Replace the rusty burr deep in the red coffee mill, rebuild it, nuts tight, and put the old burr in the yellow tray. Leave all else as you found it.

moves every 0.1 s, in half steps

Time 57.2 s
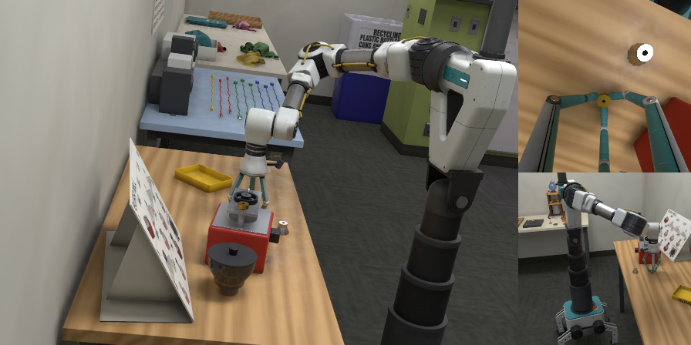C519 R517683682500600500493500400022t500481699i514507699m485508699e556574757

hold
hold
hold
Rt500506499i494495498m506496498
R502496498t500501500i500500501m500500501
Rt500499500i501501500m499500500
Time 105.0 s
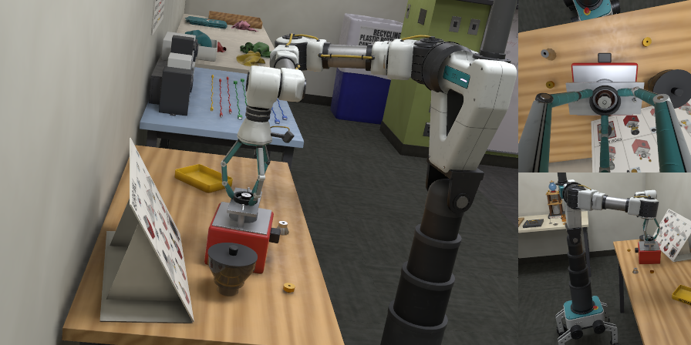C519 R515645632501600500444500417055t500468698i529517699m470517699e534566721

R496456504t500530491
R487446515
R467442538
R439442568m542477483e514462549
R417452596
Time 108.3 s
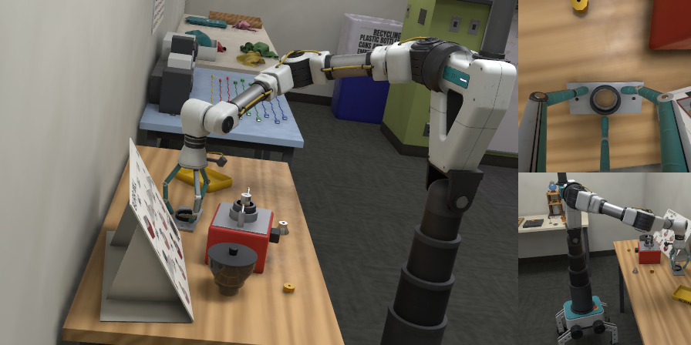C519 R475682676500600500443500418075t500456699i538522699m462523700e542578733

R504494498t500500501i499499500m501499499
R506474496500502500500t500507499i491494499m509494498
R511450489500508500500t500502500i499499500m501499500
R526416470500522500500
R543392451500538500500e497458516
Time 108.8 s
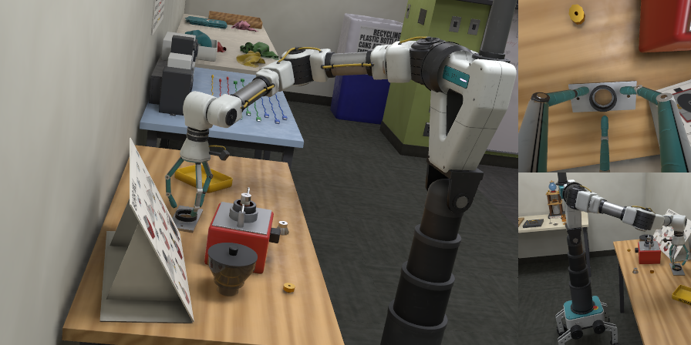C519 R477674674500600500438500421071t500458700i536521699m464521699e542576735

R556372436500552500500
R565364427500560500500
R569360423500564500500
R573362421500566498500
R578370412500568498500e485454483
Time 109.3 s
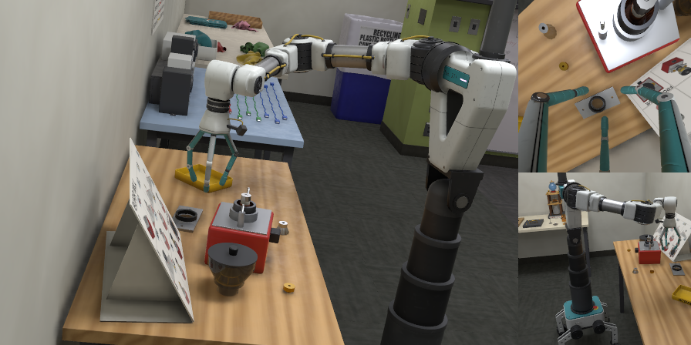C519 R489648660499600500412499452072t500458700i537521699m463521699e541567737

R585388404502568498500e480458469
R597424393502566498500
R602462386502564498500
R599490391500558498500
R585504404500550500500
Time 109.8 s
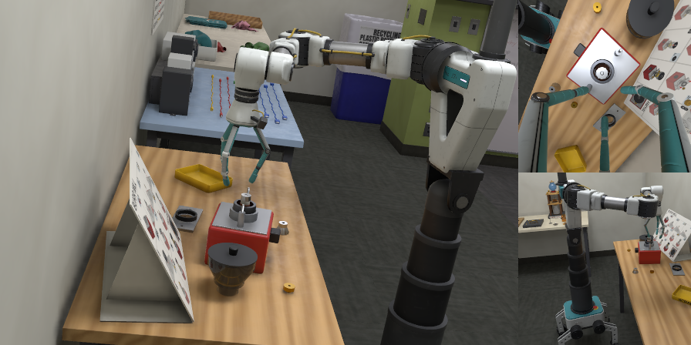C519 R507637640500600501400500493072t500458700i537521699m463521699e536563727

R565508427498536500500
R545508453500524500500
R526506474
hold
hold
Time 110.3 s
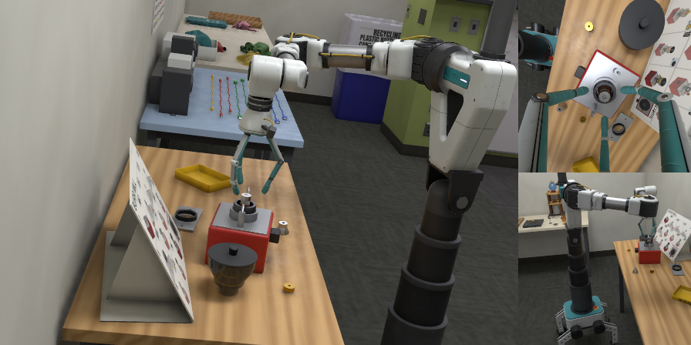C519 R514638632500600501400500507072t500458700i537521699m463521699e534565721

R504498498
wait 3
R502516498
R502534498e502510502
R502552500
R502558500
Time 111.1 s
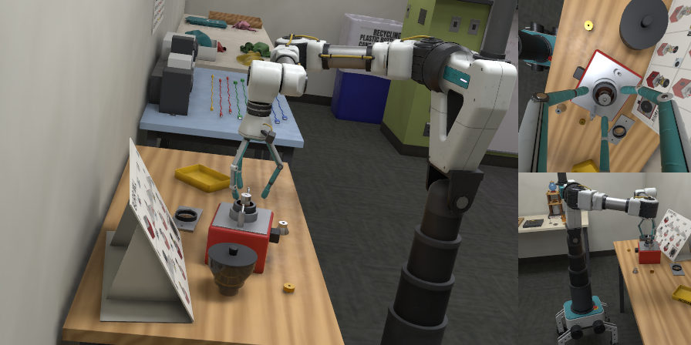C519 R514643632500600501400500507072t500458700i537521699m463521699e534567721

R502552500
R502540498
R502524498
hold
hold
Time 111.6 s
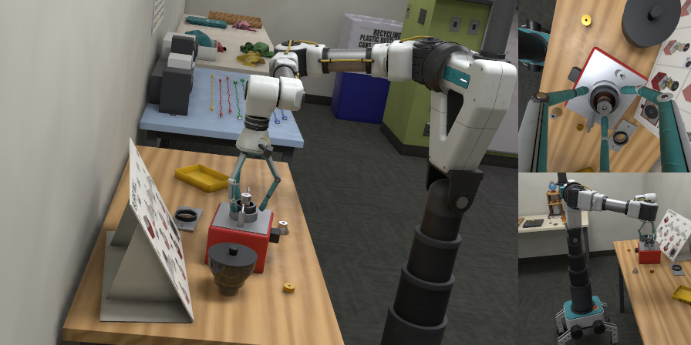C519 R514650632500600501400500507072t500458700i537521699m463521699e535571720

hold
hold
Rt500503500i498499500m502498500
Rt500505500i496498500m504497500
Rt500505500
Rt500505500i496498500m505498500
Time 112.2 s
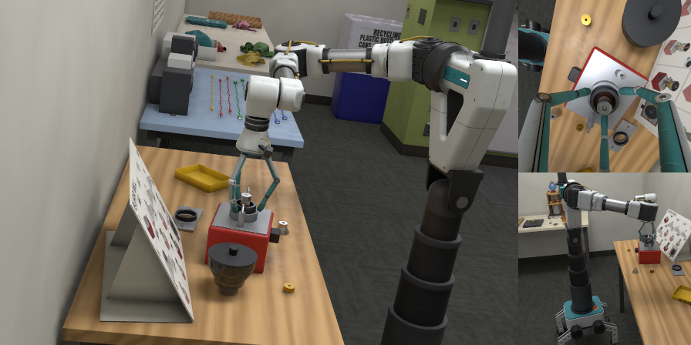C519 R514651632500600501400500507064t500463700i534519699m467519700e535571720

Rt500505500i496498500m505498500
Rt500505500i496498500m504498500
Rt500505500i496498500m504497500
Rt500500499i496498500m500499500
Ri496497500
Rt500510498i490494498m512493497
Rt500521496i479488494m524487493
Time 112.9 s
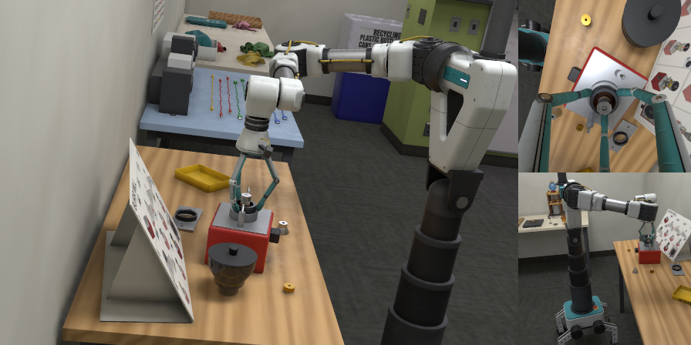C519 R514651632500600501400500507053t500467699i528516699m471517699e535571720

Rt500528492i469482489m533481488
R502494500
R502480498t500525493m531479488
R502462498
R502448498i469481489
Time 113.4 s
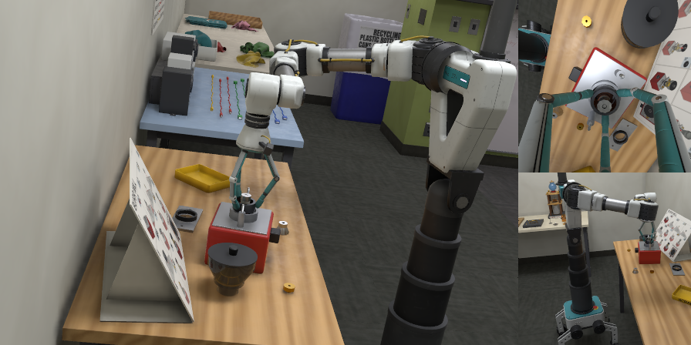C519 R514648632500600501400500507051t500469698i527517699m472518699e535570721

R504440498
R506440494
R509438483
R523446456
R539452425e482478439
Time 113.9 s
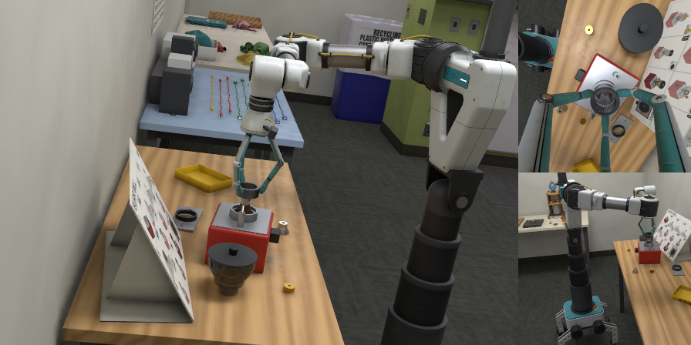C519 R516637629500600500400500507051t500469698i527517699m472518699e534565719

R556464392e477484407
R569478369e480494387
R574504358i469482488m531477488e485508375
R574534358e495528370
R569568369e503544379
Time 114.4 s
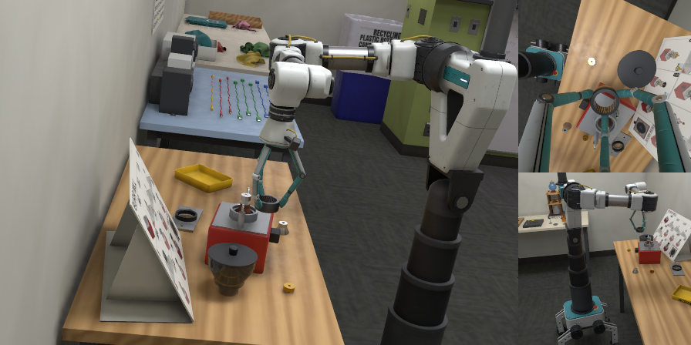C519 R529637604500600501400500507051t500469698i527517699m471517699e530565697

R562592381e512558389
R557612394498502500500e519566400
R553620402e525570406
R552626406e532572410
R550626410e538572411
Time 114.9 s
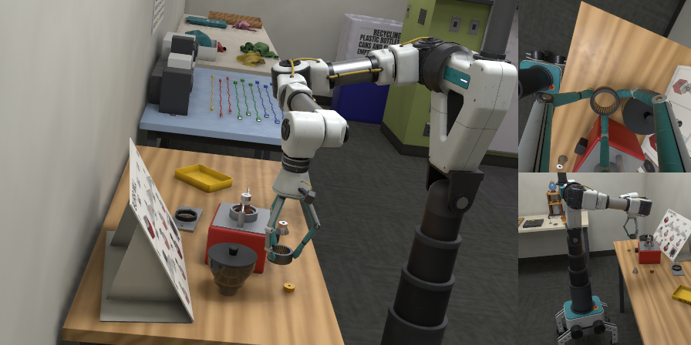C519 R539660584501600501400501508051t500469698i526517699m471517699e534577676

R544618417t500524494i471481489m532479488e540564419
R539604427
R530582444
R523562462
R513544479
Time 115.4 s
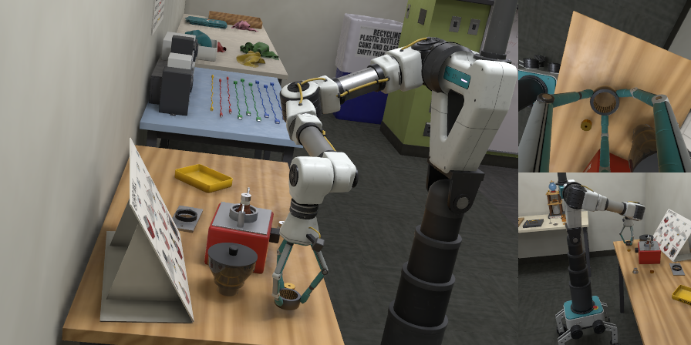C519 R546678571500600501400500508051t500469699i527516699m472517699e542587662

R507532489
hold
R502508498
hold
hold
hold
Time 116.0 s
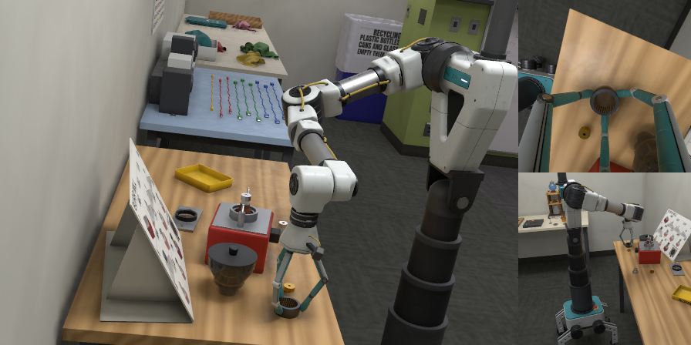C519 R546682571500600500400500508051t500469699i527517699m472517699e543590661

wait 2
Rt500512498i485491496m517489496
Rt500499500i500500501m500500501
Ri501500500m499500500
Rt500499500i501501500m499501500
Rt500499499i501501499m499501499
Rt500498500i502501500m498501500
Rt500491500i507504500m493503500
